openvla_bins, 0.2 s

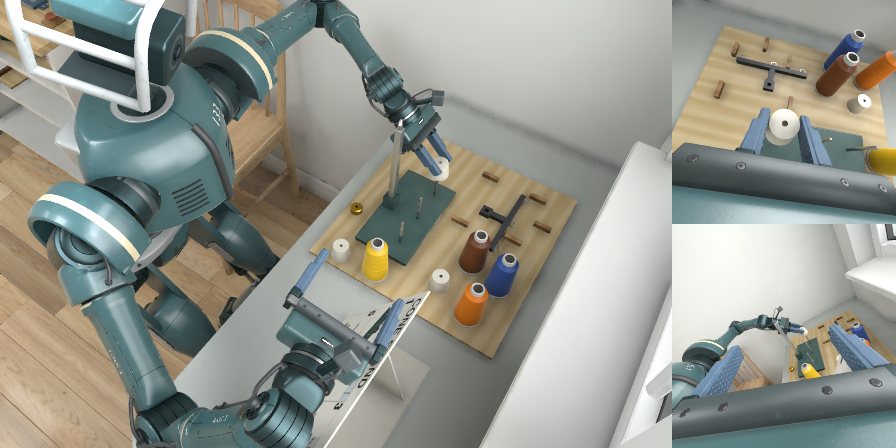R 30 80 724, 45 -68 57, 83 56 1, 110. L 226 -130 1168, 60 74 30, -57 67 -48, 36. Base. Camera 1770, -1 -58 -81

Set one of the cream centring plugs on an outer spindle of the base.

128 128 128 128 128 128 255 129 134 136 129 125 130 78 128 128 128
